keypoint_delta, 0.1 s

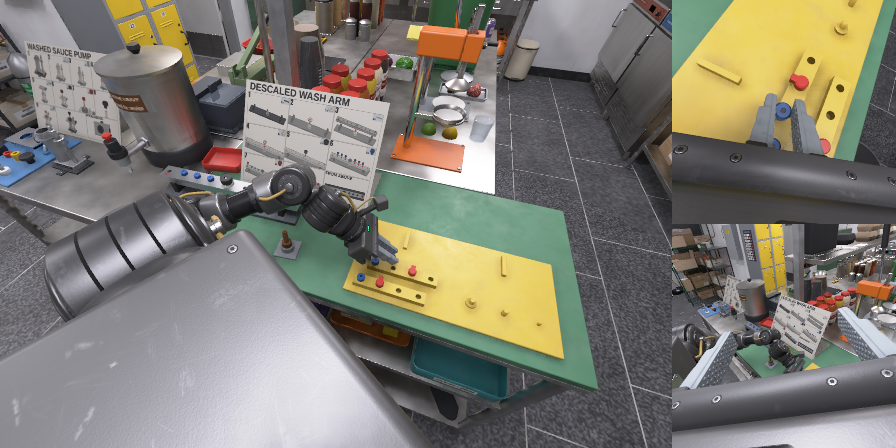R 203 50 108, -47 10 87, 86 -15 48, 110. L 130 568 401, 73 68 -6, -8 0 -100, 18. Base. Head 50 49. Camera 631, 0 75 66, 100 0 0

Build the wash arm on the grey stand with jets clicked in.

R499500500 L475482530504500541496500507 B500500500
